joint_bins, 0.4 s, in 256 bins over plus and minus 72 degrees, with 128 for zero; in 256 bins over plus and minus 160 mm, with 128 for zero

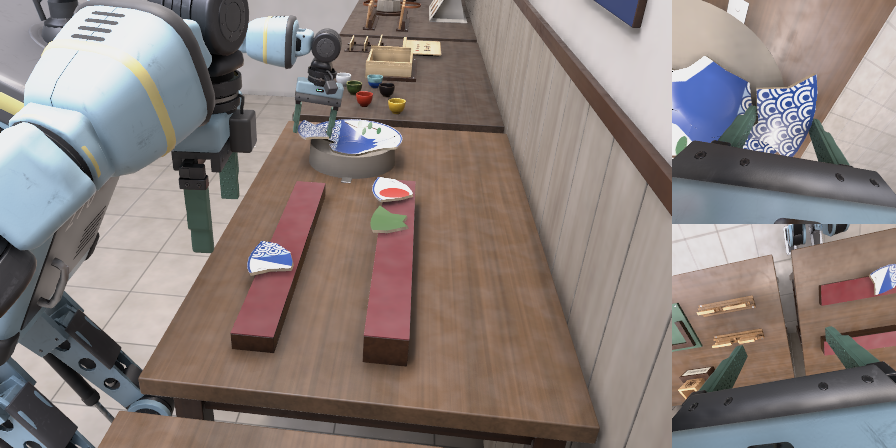R joints 141 56 -77 120 -61 110 -110, 376 -254 309, 0 0 -100, 0 100 0, 110. L joints 122 87 -98 86 94 -96 97, 387 605 85, -16 -6 -99, -98 -12 16, 73. Torso joints 397. Base. Camera 543 -831 625, -6 87 -49, 100 7 2

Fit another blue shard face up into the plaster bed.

128 128 128 128 128 128 128 255 126 127 127 126 129 130 128 144 128 128 128 128
